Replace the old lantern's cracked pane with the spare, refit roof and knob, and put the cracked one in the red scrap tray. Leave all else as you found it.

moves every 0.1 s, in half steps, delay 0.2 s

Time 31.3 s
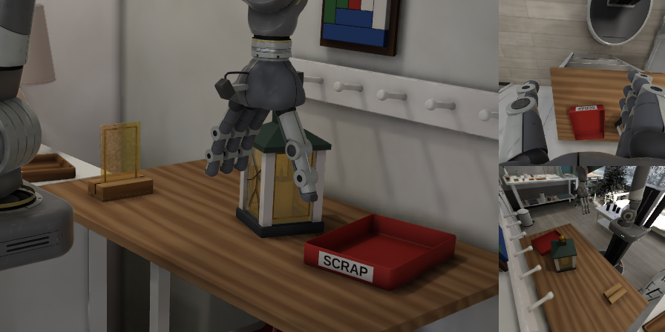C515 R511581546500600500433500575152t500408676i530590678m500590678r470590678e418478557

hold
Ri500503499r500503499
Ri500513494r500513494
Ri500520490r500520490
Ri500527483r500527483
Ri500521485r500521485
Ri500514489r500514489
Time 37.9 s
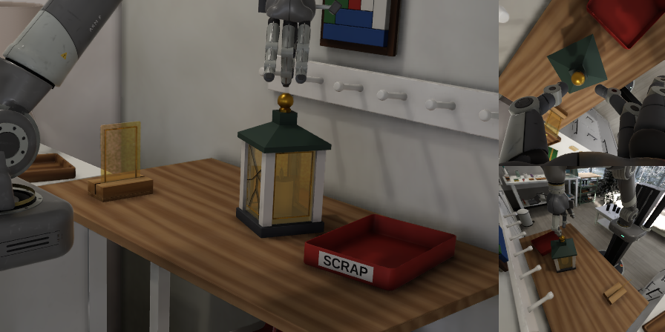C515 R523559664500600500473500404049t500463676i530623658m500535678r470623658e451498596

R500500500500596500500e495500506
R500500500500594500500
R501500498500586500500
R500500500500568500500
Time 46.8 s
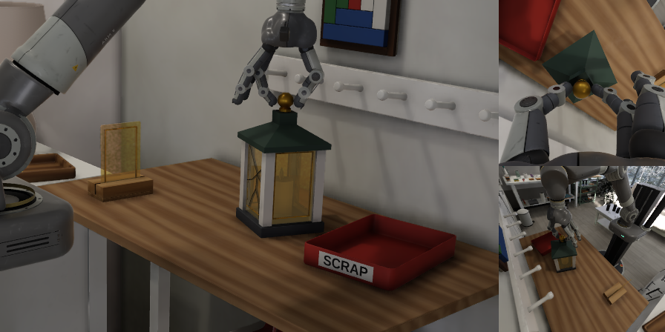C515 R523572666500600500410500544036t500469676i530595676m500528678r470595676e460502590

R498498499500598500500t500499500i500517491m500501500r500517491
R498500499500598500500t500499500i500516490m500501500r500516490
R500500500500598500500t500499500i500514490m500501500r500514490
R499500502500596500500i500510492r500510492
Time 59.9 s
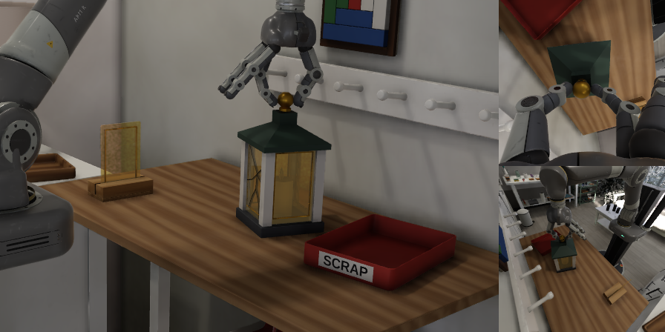C515 R523571666500600500403500475031t500472676i530624657m500526678r470625657e441500610

R498500499500436500500t500517493i500493506m500476490r500493506
R500498500500416500500t500518493i500492506m500475490r500493506
R500498500500402500500i500492506m500475490r500492506
R498496499500398500500t500519493i500492506m500472489r500492506
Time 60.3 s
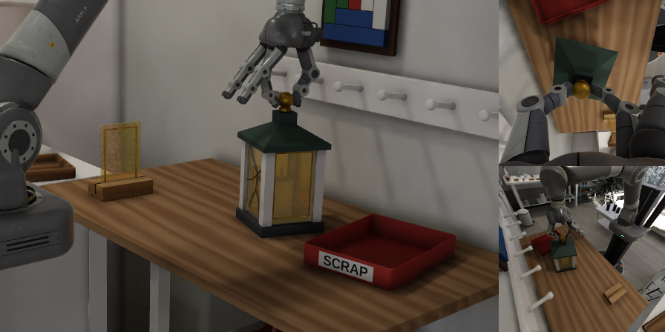C515 R523572666500600500425500434028t500473675i530618662m500524677r470619662e443500607

R497496500500398500500i500492505m500472488r500492506
R497496500500398500500i500492505r500492505e516498480
R498496499500398500500i500492505r500493505
R498496499500398500500i500492505r500495503
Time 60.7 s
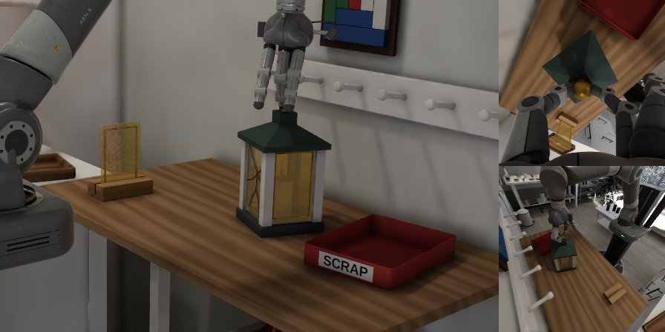C515 R523572666500600500505500400027t500473675i530607669m500524677r470608670e446499604

R497496500500398500500i500492505r500496502
R498496499500400500500i500492504r500499500
R498496499500402500500r500498501
R498496499500402500500r500496502
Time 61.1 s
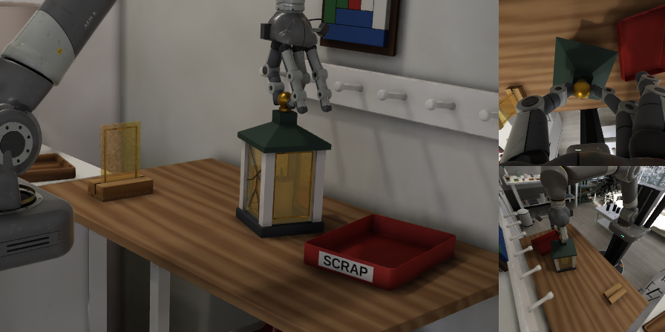C515 R523572666501600500574499433027t500473675i530598675m500524677r470604672e448499601

R498496499499402502500
R498496499499402502500
R498496499500404500500i500498501r500497501
R498496499500404500500
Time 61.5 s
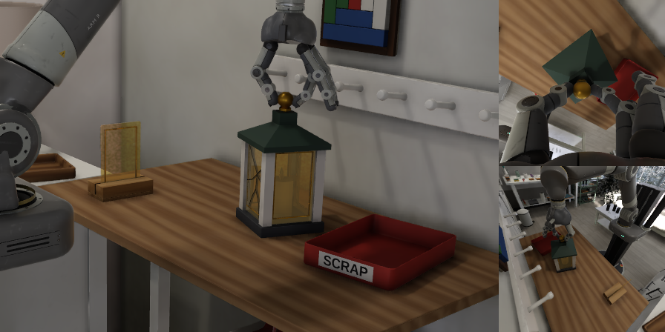C515 R523572666500600499600500503027t500474675i530596676m500524677r470600674e451499598

R498496499499402502500t500518493r500497501
R498496499499402502500r500497501
R498496499500402500500
R498496499502402501500
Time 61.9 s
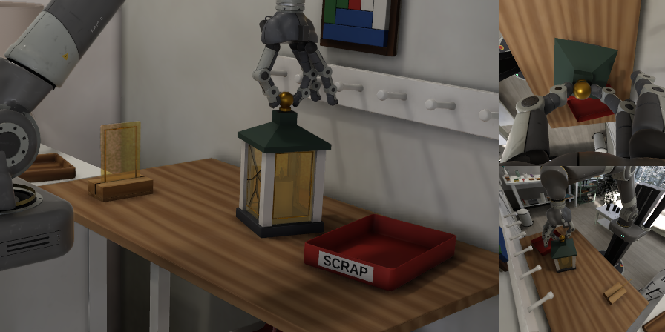C515 R523572666500600499577500564027t500474675i530594677m500524677r470596676e453499596

R498496499499402502500
R498496499499404502500e515504487
R498496499500404500500
R498496499500402500500
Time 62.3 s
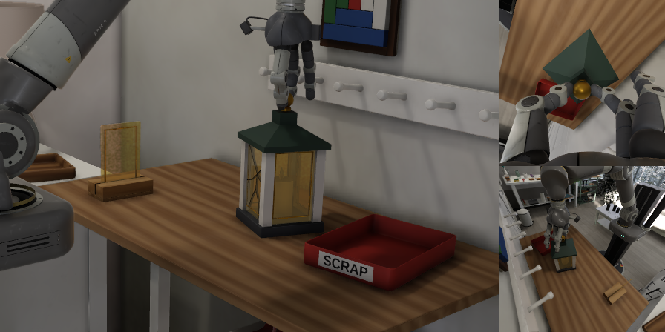C515 R523571666500600500512500599027t500473675i530594677m500524677r470595676e455500593

R497496500500402500500
R498496499500402500500
R498494499500402500500
R498494499497404500500
